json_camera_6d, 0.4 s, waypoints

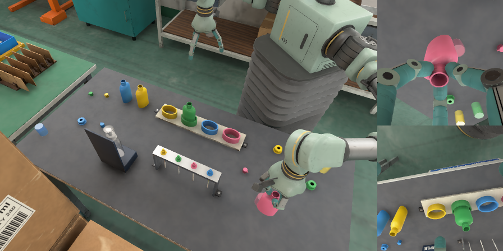R 58 -332 1030, -1 62 79, 39 73 -56, 142, tips 0 -82 147, 71 41 147, -71 41 147. L 250 201 697, -1 63 78, -76 -51 40, 17, tips 0 16 146, 15 -9 146, -15 -8 146. Base. Camera 861, 1 -62 -79
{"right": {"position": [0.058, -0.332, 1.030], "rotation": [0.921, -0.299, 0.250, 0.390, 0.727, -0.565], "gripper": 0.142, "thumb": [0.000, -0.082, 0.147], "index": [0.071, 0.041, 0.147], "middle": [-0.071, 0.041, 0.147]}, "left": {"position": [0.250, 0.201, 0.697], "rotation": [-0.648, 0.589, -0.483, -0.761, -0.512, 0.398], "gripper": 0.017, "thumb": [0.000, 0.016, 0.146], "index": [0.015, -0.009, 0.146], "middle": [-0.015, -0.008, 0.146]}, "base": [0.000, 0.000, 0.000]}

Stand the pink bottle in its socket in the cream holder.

{"right": {"position": [0.058, -0.332, 1.030], "rotation": [0.921, -0.299, 0.251, 0.390, 0.727, -0.566], "gripper": 0.142, "thumb": [0.000, -0.082, 0.147], "index": [0.071, 0.041, 0.147], "middle": [-0.071, 0.041, 0.147]}, "left": {"position": [0.222, 0.093, 0.778], "rotation": [-0.639, 0.600, -0.481, -0.769, -0.507, 0.390], "gripper": 0.002, "thumb": [0.000, 0.010, 0.143], "index": [0.007, -0.005, 0.143], "middle": [-0.008, -0.004, 0.143]}, "base": [0.000, 0.000, 0.000]}
